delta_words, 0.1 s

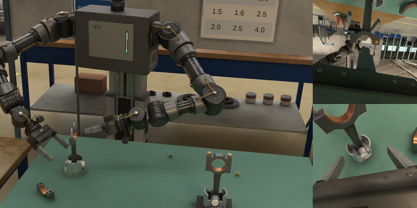R -367 882 1609, 77 57 -29, -36 0 -93, 107. L -244 783 1607, -96 28 -4, 1 -12 -99, 0. Camera 969, 1 38 93, 100 -4 0

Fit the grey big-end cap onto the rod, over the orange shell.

R left 19 up 18 near 35 cw 6 close 40 L right 27 down 2 away 1 tipnear 14 cw 4 tipright 2 open 40
